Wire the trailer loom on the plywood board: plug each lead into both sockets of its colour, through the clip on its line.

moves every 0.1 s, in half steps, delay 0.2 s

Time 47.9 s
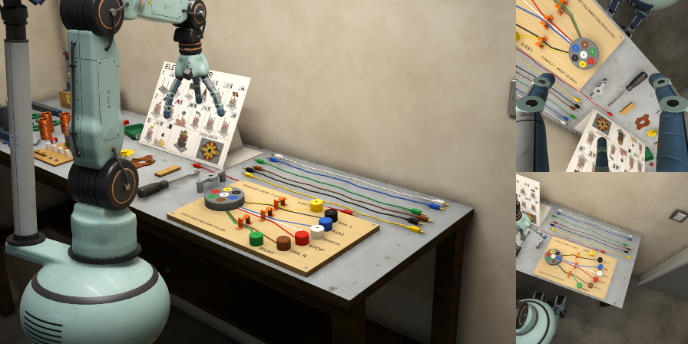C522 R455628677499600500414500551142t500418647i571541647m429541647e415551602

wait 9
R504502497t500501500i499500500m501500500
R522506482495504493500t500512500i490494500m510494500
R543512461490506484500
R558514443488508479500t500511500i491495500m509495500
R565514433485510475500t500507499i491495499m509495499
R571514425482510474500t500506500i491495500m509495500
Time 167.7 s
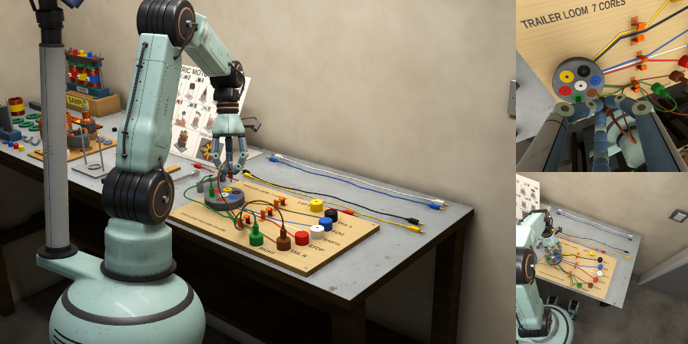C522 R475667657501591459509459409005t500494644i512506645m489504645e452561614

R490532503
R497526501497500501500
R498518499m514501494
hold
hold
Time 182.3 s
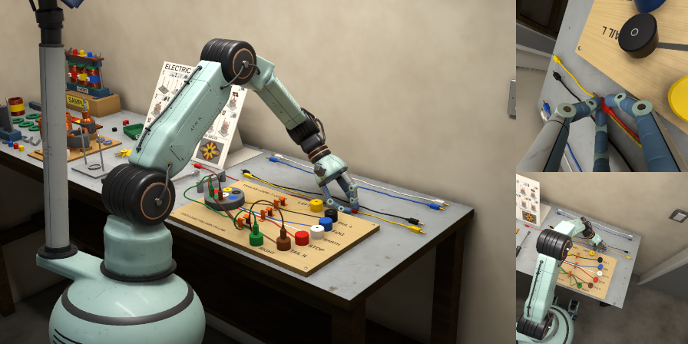C522 R557692648548573452448568552009t500491647i513506646m487506646e483587631

Rt500506497i490496496m510496496
Ri489496495m511496495
Rt500507496i488495494m512495494
Rt500508495i487495493m513495493
R501500498t500509495i486494492m514494492
R501488498
R503472497
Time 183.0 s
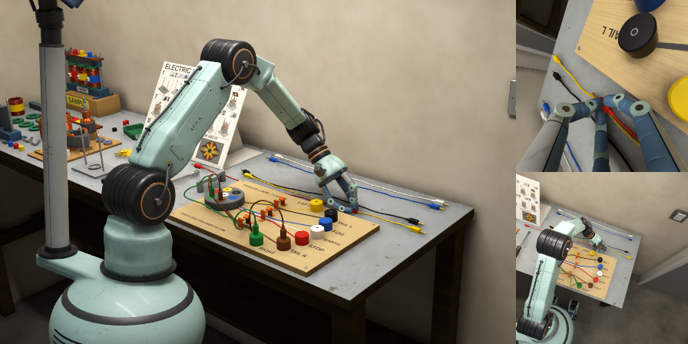C522 R557692647548573452448568552006t500493645i512504646m488505646e483587631

R511454489500498500500i485494492
R522444477500496500500
R537442461502494501500
R550444451502494501500
R556454447
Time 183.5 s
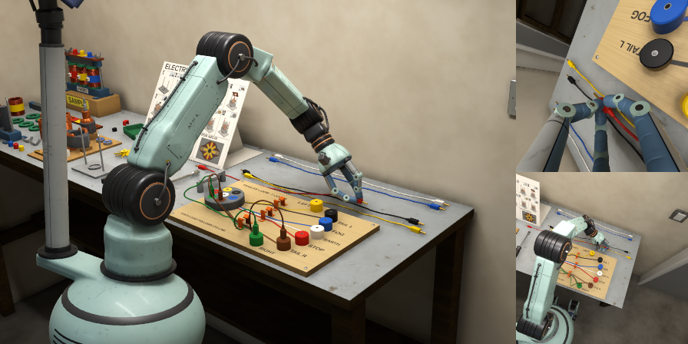C522 R560681644549574453447568551004t500495644i511504646m488504646e481582626

R560464449
R556474452
R551480458498498499500
R537486468
R523490481
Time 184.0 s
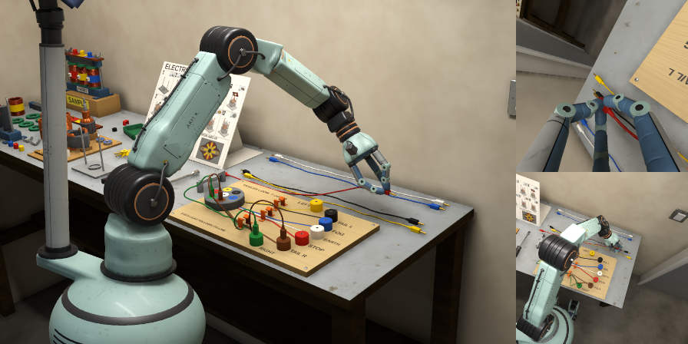C522 R576671630549574454446567550004t500495644i511504646m488504646e484577617

R510494491
hold
R500500500
hold
R497496503
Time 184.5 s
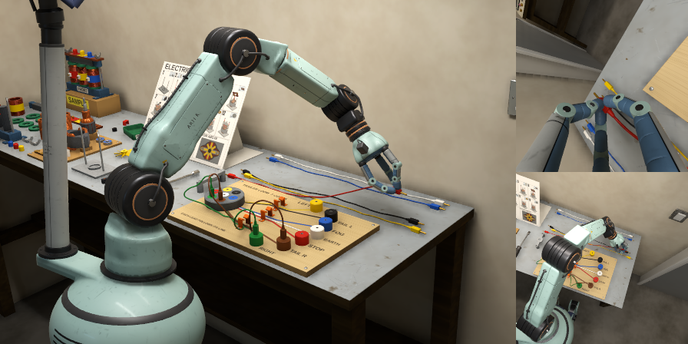C522 R580669626550574454445568550004t500495644i511504646m488504646e486578615

R476468521502500501500
R451438541
R429416553503502503500
R416406559504502506500
R406400561504502506500
R398400560504502506500
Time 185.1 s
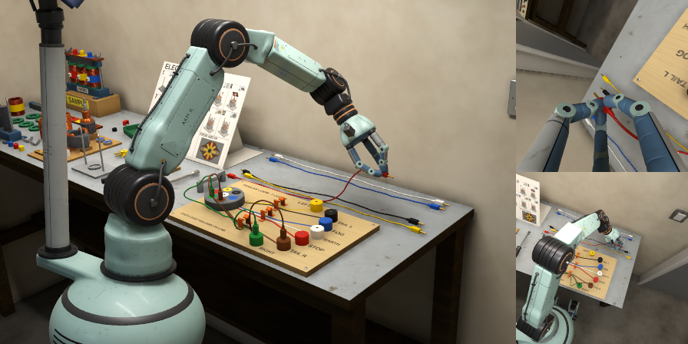C522 R571657634549575455445566551004t500495644i511504646m488504646e478572614

R397402557505502509500
R397404557505502509500
R395410557507502509500
R399424556509502510500
R410462556508504507500
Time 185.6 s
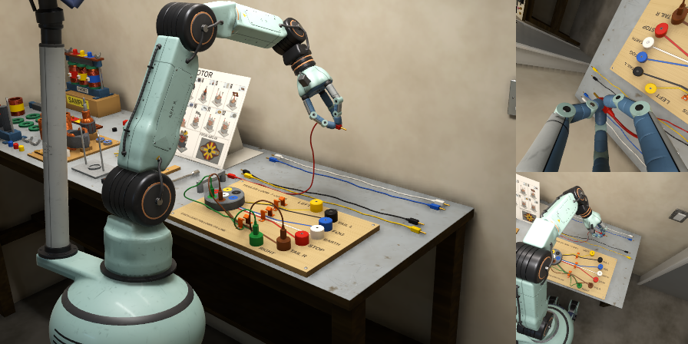C522 R543630650544579458442561554004t500495644i511504646m488504646e461562610

R422510559504510506500
R436564562500518504500
R445606560497522501500
R452626543496524498500
R458626519495524496500
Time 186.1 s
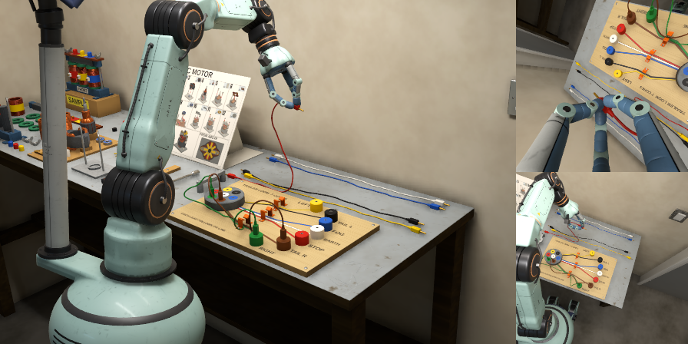C522 R518629667536583458445555562004t500495644i511504646m488504646e457565618

R465618486492518493500
R472604458490512492500
R475584434490502492500
R479566418490494492500
R482554406490486492500
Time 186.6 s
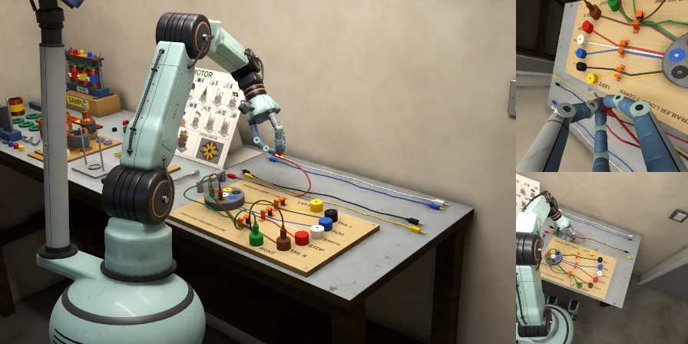C522 R508659667533578447459563566004t500495644i511504646m488504646e459571627

R486546402490482494500
R490542407491480494500
R494540418491478494500
R500538435493478497500
R505534450494480498500
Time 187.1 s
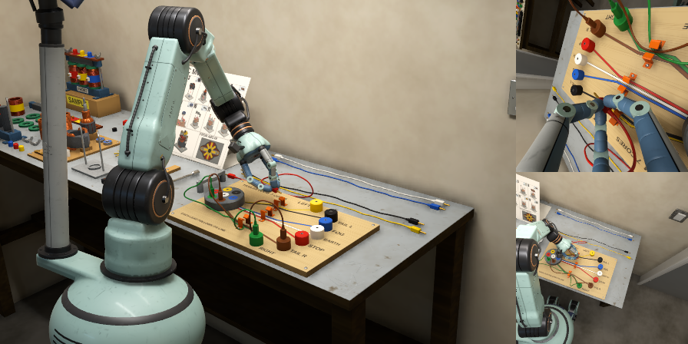C522 R505674642546570446456571555004t500495644i511504646m488504646e455565620

R506524468496484498500
R506514485498490499500
R502508494
R501502498
hold
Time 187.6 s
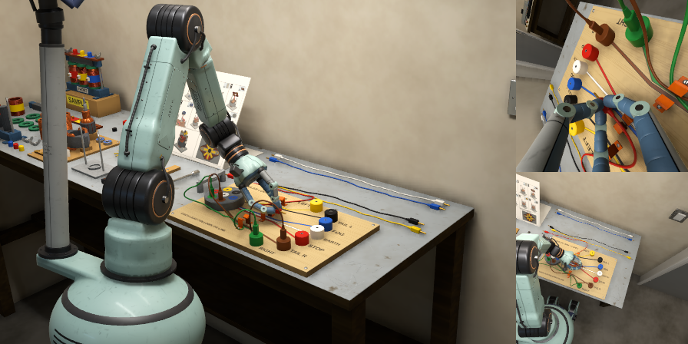C522 R506681630557566452450575543004t500495644i511504646m488504646e455564619

hold
R502512501494498493500
R504522502487498488500
R502526501
R500522500497500497500
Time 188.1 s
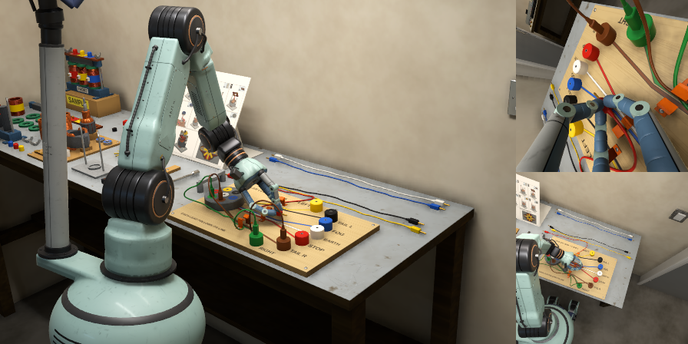C522 R507683630560563450452578541004t500495644i511504646m488504646e456566621

R501512498
R500504500
hold
hold
R505500493
R510500487502500501500
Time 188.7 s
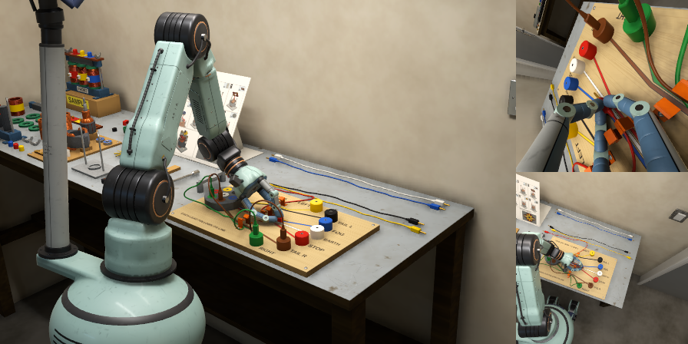C522 R507687630561560448454580538004t500495644i511504646m488504646e458570627

R520498489502498501500
R529498492504498502500
R530498495503498503500
R530494495504498506500
R537486489507500509500
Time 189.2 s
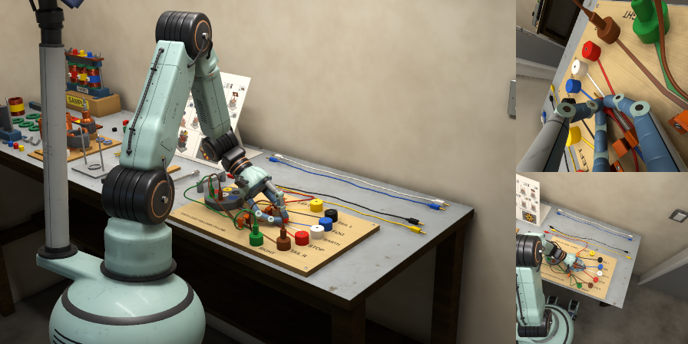C522 R511687627561561450453579539004t500495644i511504646m488504646e459569625

R544478481510504513500
R548470468511506515500
R547462452511506515500
R539454430512510518500
R530448411511514522500
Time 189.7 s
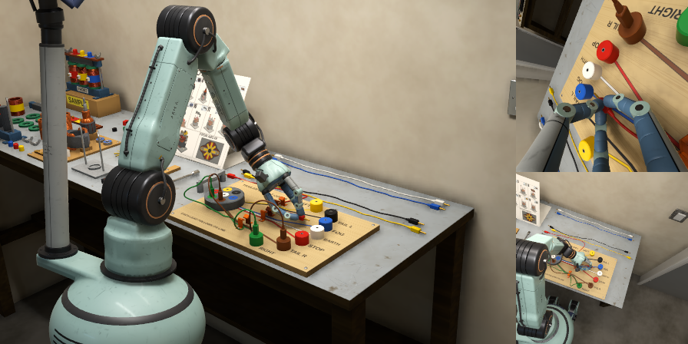C522 R522682623553571453446571546004t500495644i511504646m488504646e462564614

R526444398513516520500
R523444395515516517500
R519446395516512513500
R513450404517508511500
R497468432517496518500
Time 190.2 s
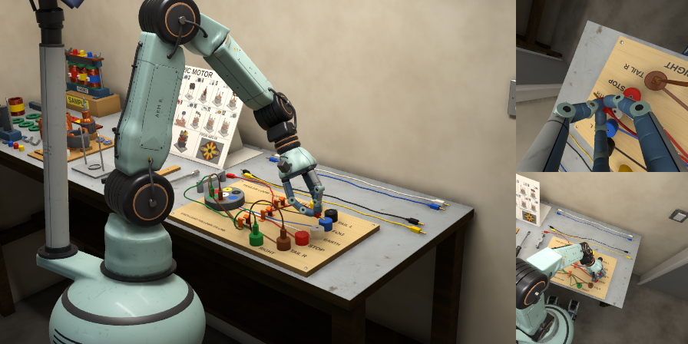C522 R530669599533585458441553561004t500495644i511504646m488504646e455555595

R483488463517484526500
R466504493520472532500
R454516512523464533500
R455522521528464537500
R468520526535470542500
